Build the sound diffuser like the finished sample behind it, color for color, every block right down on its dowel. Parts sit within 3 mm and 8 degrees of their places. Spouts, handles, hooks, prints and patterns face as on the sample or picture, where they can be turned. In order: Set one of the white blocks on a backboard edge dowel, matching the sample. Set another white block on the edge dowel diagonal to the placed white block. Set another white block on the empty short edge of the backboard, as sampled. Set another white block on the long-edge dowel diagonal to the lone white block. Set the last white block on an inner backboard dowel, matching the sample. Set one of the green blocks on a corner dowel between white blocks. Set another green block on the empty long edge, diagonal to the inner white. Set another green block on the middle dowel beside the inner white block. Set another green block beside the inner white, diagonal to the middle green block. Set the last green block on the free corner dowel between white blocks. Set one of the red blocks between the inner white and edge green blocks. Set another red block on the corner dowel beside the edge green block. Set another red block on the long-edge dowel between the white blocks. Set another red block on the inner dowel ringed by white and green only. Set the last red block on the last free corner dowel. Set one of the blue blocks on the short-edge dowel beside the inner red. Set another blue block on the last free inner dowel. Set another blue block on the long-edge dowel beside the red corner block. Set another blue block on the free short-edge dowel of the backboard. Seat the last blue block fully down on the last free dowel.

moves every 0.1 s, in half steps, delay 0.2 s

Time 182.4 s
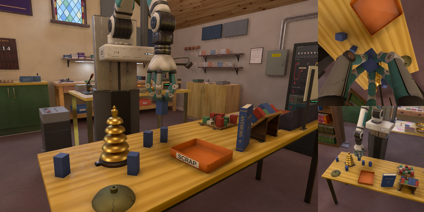C511 R508523427499600500427500432026t500475647i521493646m509517645r491517645l479493646e477379479

R571510579501502497500t500523487i473508482m501477489r498475488l529509480
R571510579500504500500t500526485i470509479m499474486r500472485l532509477
R570512582i471509480m501475488r499473487l531509479
R568512583501502497500t500525485i472508481m502476489r498475488l529509480
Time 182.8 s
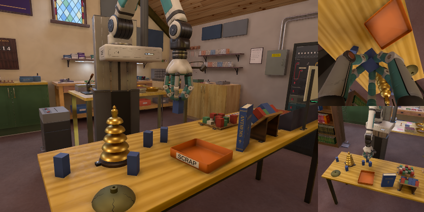C511 R525526444500600500426499433026t500476647i521493646m509517645r491517645l479493646e486378486

R567512583501502497500t500526485i469509479m500474487r500472486l532510477
R565512584t500529482i466510475m498471484r502470483l535511473
R565512584502504499500t500530480i465511473m497470482r503468481l536511471
R565512584t500529481m498470482r502468481
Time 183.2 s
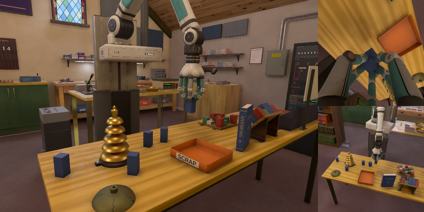C511 R541529462500600500424499435026t500476647i521493645m509517645r491517645l479493646e496380494

R563514585500502500500m498470483
R561514586499502498500
R560514589501502497500t500527484i467510476m502472486r498470485l534510475
R560514589502504499500t500528482i466510474m501471484r499470483l535511473
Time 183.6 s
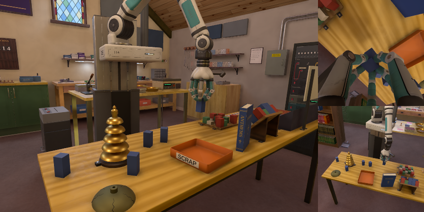C511 R555533481499600500423499436026t500476646i521493645m509517645r491517645l480493646e506383504

R558516590t500529481i465511472m500470483r500468482l537511471
R558516588
R558518588501502497500m501470484r499468483
R557520586501504497500
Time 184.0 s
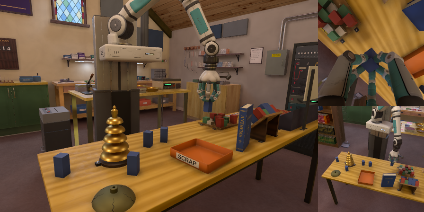C511 R569537500499600500422499438026t500476646i521493645m509517645r491517645l480493646e515388514

R552524581t500527483i467509476m502472486r498471485l534510474
R544526568500502500500t500526484i469508477m502474487r498473486l533509476
R534526552t500527483i467509476m501473486r499472485l534509474
R521522534t500526484i468509478m502474488r498473487l533509476
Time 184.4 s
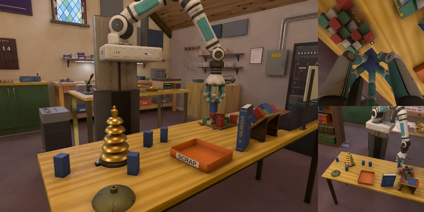C511 R582542519500600500420500440026t500476646i521493645m509517645r491517645l479493646e522395524

R510520520501502497500t500523488i473506483m504479492r497478491l529506482
R503510507
Rt500523487
Rt500527484m503479491l529506481
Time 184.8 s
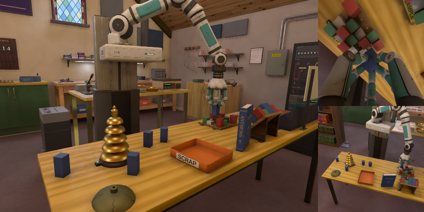C511 R587547525500600500420500441026t500476647i521493646m510517645r491517645l479493646e526401529

R496498500
Rt500526485
R497502499504500498500
R497508499505500496500
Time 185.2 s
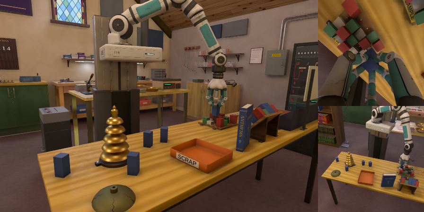C511 R587547525500600500420500441026t500476647i521493646m510517645r491517645l479493646e526402529

R496510500
R497510499
R499514498
R501518497
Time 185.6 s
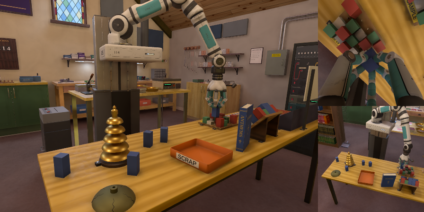C511 R586550525502600502420503441026t500475647i521493646m510517645r491517645l479493646e527403528

R500516500
R498514501i472505482m504480492r496479491
R498514501
R500518500
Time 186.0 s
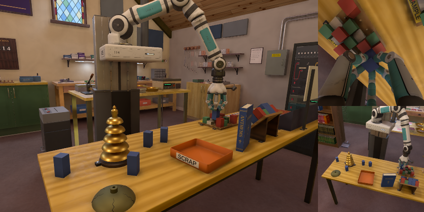C511 R587554525502600502420503441026t500475647i521493646m510517645r491517645l479493646e528406528

R500516500
R498512501
R496510502
R496510502
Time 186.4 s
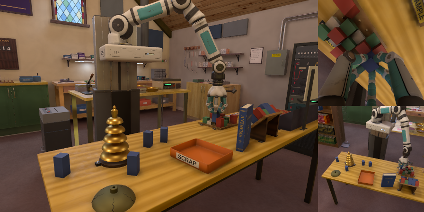C511 R587558525502600502420503441026t500475647i521492646m510517645r491517645l479493646e530409528

R496512502
R496514502l530505480
R498518501
R496522502t500527484i470506481m503479491r497478491l531506479
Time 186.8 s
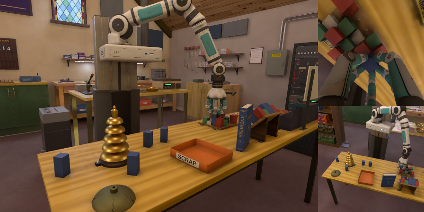C511 R587561525502600502420503441026t500475647i521492646m510517645r491517645l479493646e531411528

R496526500t500529482i468507477m501476489r499475488l534507476
R496528500t500530480i465508474m499474486r501473486l537508472
R496528502t500528483i467511476m483472476r517472476l535512474
R496526502
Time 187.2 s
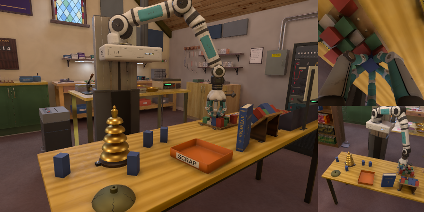C511 R587563525502600502420503441026t500476646i521493645m509517645r491517645l479493646e531414528

Rm484472477
hold
Rt500520489i474507484m488477484r512477484l527507483
R496518500t500507497i491503496m496491496r504491496l510502496
R496512500t500499500i500500501m501500500r499500500l500499500
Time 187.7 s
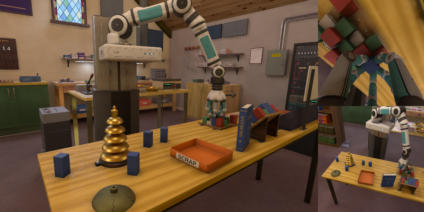C511 R587563525503600502420504441025t500477645i521495645m506519644r494519644l479495645e532415528

R496506502
R496502502t500499500i501499500m501500500r499500500l500499500
R498500501501500502500t500499500
R498498501t500497500i503498500m502501499r498501499l499499499
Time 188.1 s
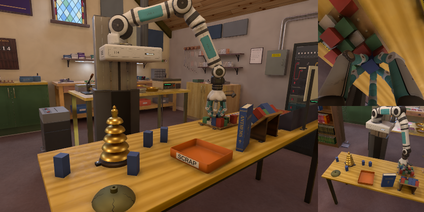C511 R587563525502600502420503441030t500476645i522495645m507521645r493521645l477495646e532414528

R498496501t500496500i504498500m503502499r498502499l498498499
R498492501t500496500i504498500r498502499l498498499
R498474501t500499500i502499500
R495458498t500501500i499500500r499500500l499500500
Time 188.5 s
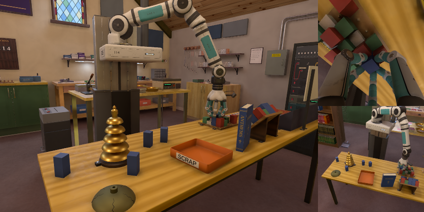C511 R587563525501600502420503441035t500472646i525493645m509522644r491523644l476494645e531414528

R486452480500496500500t500501501i500499501m503501502r496501502l498499501
R473458457500490500500t500497501i503498501m506503502r493502502l496498501
R462468434500484500500i504498501m507503502r493503502l496497501
R452478419500482500500r495502501
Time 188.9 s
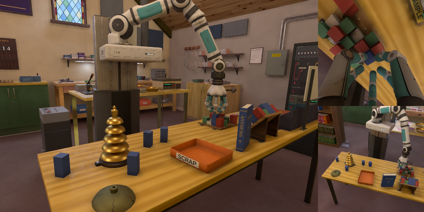C511 R586555522502600502421503439037t500472646i526493645m512523645r489523645l474493646e529408527

R448486410498482501500i502499501m503501501r497501501
R447490408498482501500t500499500l499499500
R445492409498482501500m501500500
R444494407500480500500r499500500
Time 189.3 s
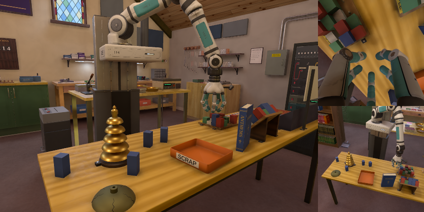C511 R575551504501600502430503429046t500469647i529491646m518526647r483525647l471491646e524401517

R443496408500480500500
R441496409498482501500
R442496410498482501500
R440496411498480501500
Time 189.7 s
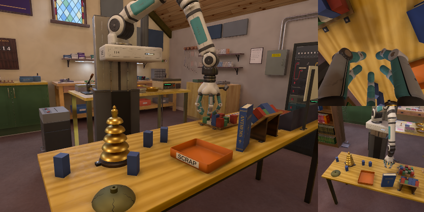C511 R563550483501600503441503419047t500468647i530491647m518526646r482525647l470490646e518398504

R436496413498480501500
R436498413498482501500
R434500414498482501500
R433500415498480501500
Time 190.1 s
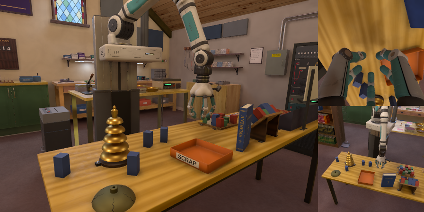C511 R550549464500600502454502411047t500468647i530491647m518526646r482525647l470490646e511397492

R431500416498480501500
R430500418499482498500
R428500419499482498500
R426500420498482501500
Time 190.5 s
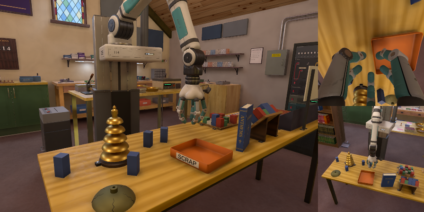C511 R535550445500600502467502406047t500468647i530491647m518526646r482525647l470490646e502398480

R427502422498480501500
R425504423498480501500
R422504424498482501500
R422504424498482501500
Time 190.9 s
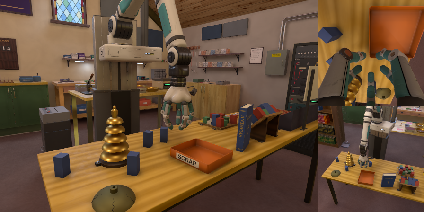C511 R519551427500600501482501402047t500468647i530491647m518526646r482525647l470490646e492399470

R423504426498482501500
R422506429498482501500
R422510429499482498500
R426516433500482500500
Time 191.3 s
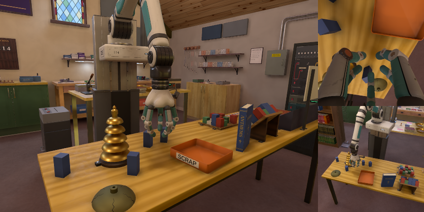C511 R502552410500600501495501400047t500468647i530491647m518526646r482525647l470490646e481403462

R439518443498484501500
R452520456498488501500
R469520473498492501500
R482520486498494501500
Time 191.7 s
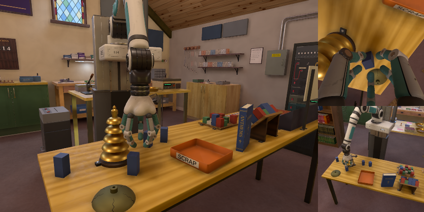C511 R487556396500600501508501400047t500468647i530491647m518526646r482525647l470490646e471410455

R493512495
hold
hold
hold
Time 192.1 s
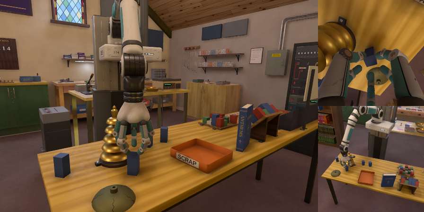C511 R484560393500600500512500401047t500468647i530491647m518526646r482525647l470490646e469415453

R499510503
R499522503
R498524501499498498500
R498518501t500502500i498500500m500499500r501498500l501501500
R499510503500500500500t500505500i495501500m498496500r503496500l504502500
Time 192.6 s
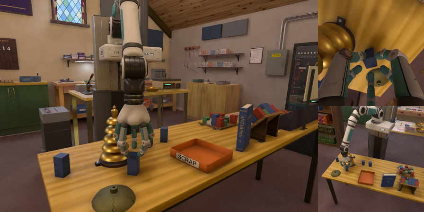C511 R484562393499600500512500401047t500468647i530491647m518526646r482525647l470490646e469417452

R499506503r503496500
Rt500505500i495502500m497496500r503496500l504501500
Rt500505500i495502500m497496500r503495500l504501500
Rt500505500i495502500m497496500r503496500l504501500
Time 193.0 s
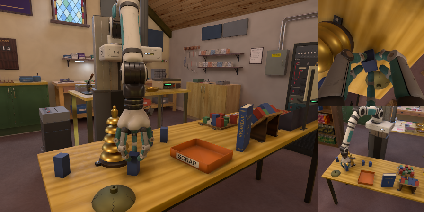C511 R484565393500600500512500401040t500472647i527491647m517523646r483523647l473491646e469420451

Rt500505500i494502500m497496500r503495500l504501500
Rt500501500i498500499m499499500r502498499l501500500
Rt500510494i484504491m491488492r510486491l515505492
Rt500520488i472508481m483478482r518476481l528509482
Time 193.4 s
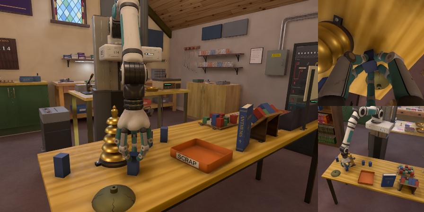C511 R484565393500600500512500401032t500477647i523493648m515520647r486519648l475492647e469420451

Rt500527482i465511473m478472474r522469472l536512473
R501486502t500525484i467508476m479476478r521470473l535511474
R503468505500498500500i469504479m479480481
R512452516500494500500i470502480m478482481
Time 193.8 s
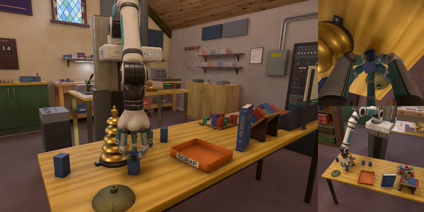C511 R484565393500600500512500401026t500478646i519498644m514513644r487518646l477493646e469420451

R529446533500492500500i470501480
R547448551500490500500i470500480m477483481
R560458565500488500500
R568466572502486499500t500525484i469499480m476484482r521469473l536511474
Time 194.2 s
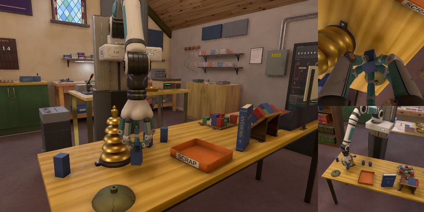C511 R488557397500600500516500401026t500479645i518499644m514513643r487518646l477493646e471411455

R569474575502486499500
R570480577500486500500i469498481m475485483l536511473
R571482579500486500500
R570484577502486499500i470496481m475486483l536511474
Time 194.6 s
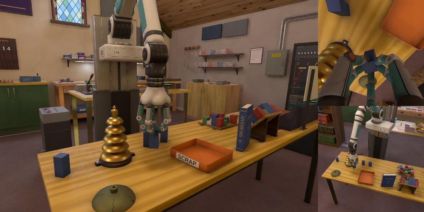C511 R502549412500600500526500403026t500479645i518499644m514513643r487518646l477493646e479401463

R568486578502486499500
R568486581502488499500i470495481m474487483r522469472l535511474
R568486581500486500500
R566486582499486498500
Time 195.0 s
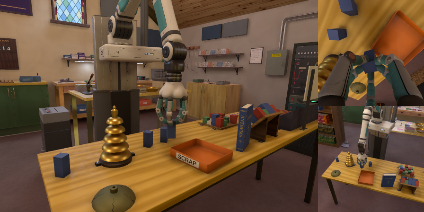C511 R518546429500600500536500407025t500479645i518498644m514513644r487518646l477492646e490395472

R564488582501486497500t500526483i470493481m473489483
R562488583502486499500
R560488584502488499500
R559488587502488499500i470492482m473490484r523469471l536512473
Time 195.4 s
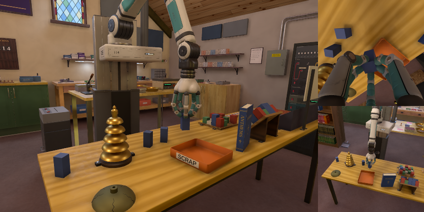C511 R534544447500600499546500411025t500479645i518498644m513513644r487518646l476492646e499392482

R559488587500486500500
R558490588500486500500i470490482m472491484
R556490589502486499500
R554490589502486499500
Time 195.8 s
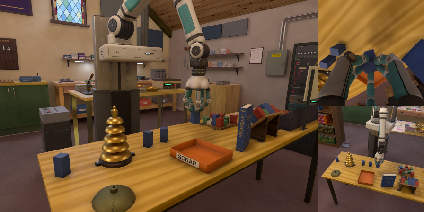C511 R548541466500600500555500416025t500479645i518498645m513513644r487518646l476493646e507390494

R554490589501486497500i470489482m471492484
R552492590501486497500
R550492591500486500500i470488482m471493484r523469470
R549492594500488500500
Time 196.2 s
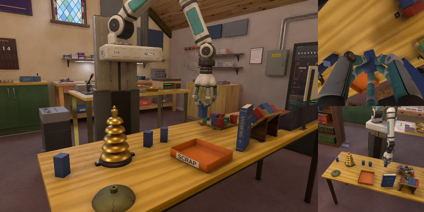C511 R561540486500600500563500422025t500479645i518498645m513513644r487518646l476492646e513389506

R548494595502488499500
R548494595502486499500
R548496595502486499500t500526482i471488483m471494485l536512472
R547498593500486500500
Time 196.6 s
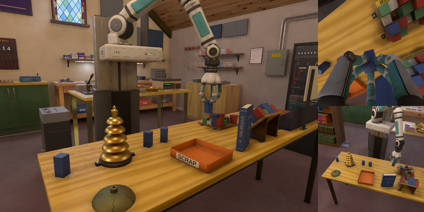C511 R572539506500600500571500429025t500479645i518498645m513513644r487518646l476492646e518390518

R545502589500488500500
R538506579502488499500
R531510565502490499500
R522514547501492497500
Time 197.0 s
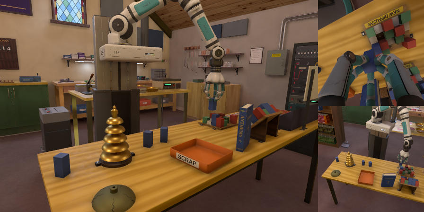C511 R583539526499600500577500437025t500479645i518498645m513513644r487518646l476493646e522394530

R514518529501494497500
R504514513
hold
R498498501
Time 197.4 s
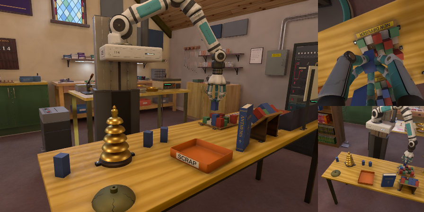C511 R589542537500600500581500442025t500479645i518498645m513513644r487518646l476493646e525400536

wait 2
Rt500526483i472488484r522468470
hold
R497496499
Rt500525483r522469471l537512471
R497498499
hold
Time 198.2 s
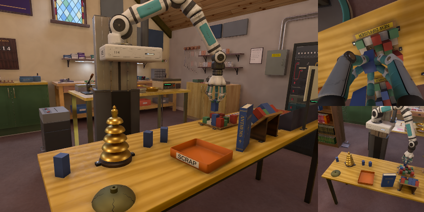C511 R589543538500600500582500442025t500479645i518498645m513514644r487518646l476492646e526400536

Rt499526483m472494486r522468470
hold
R498504501498500501500
R498512501496500502500
R498526501
R498538501i473487485r522469471
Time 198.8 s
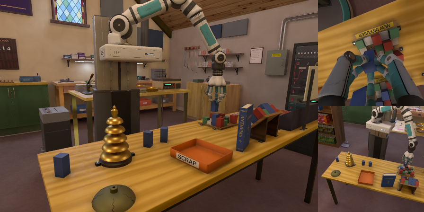C511 R589544538500600499582500442026t500479645i518498645m513514644r487518646l476492646e526401536

R499536498
R501526497500498500500
R501516497t499525483r522468470
R499512498
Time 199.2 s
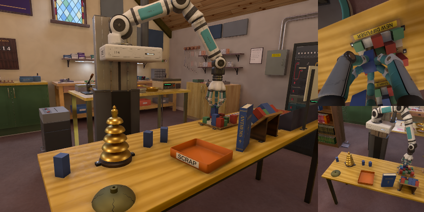C511 R590552538499600499582500442026t500479645i518498645m513514644r487518646l476492646e529406537

R500514500
R499518503
R499520503
R499518503t499526483m473495487
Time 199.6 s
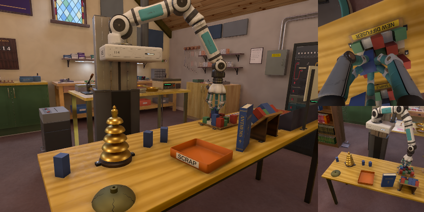C511 R590556537499600499582500443026t500479645i518497645m513514644r487518646l476492646e530410536

hold
R498500501
hold
hold
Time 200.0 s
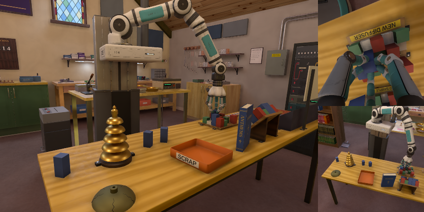C511 R590559538499600499582500443026t500479645i518497645m513514644r487518646l476492646e531413537

R496500500
R496502500t499526483i474487486l537513470
R496508500
R498512501
R498518501
